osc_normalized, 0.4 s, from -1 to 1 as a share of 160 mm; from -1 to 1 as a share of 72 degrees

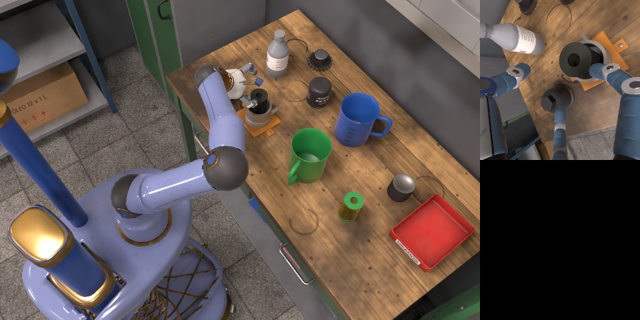R 554 20 1051, 64 0 -77, -77 -5 -64, 86, tips 0 -51 147, 44 26 146, -44 26 146. Base. Camera -153 -541 2178, 38 32 -87, 63 -77 0

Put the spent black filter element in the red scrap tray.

[0.014, -0.163, -0.028, 0.019, -0.139, -0.040, -0.22, 0.000, 0.000, 0.000, 0.000, 0.000, 0.000, 0.000, 0.000, 0.000, 0.000, 0.000, 0.000]
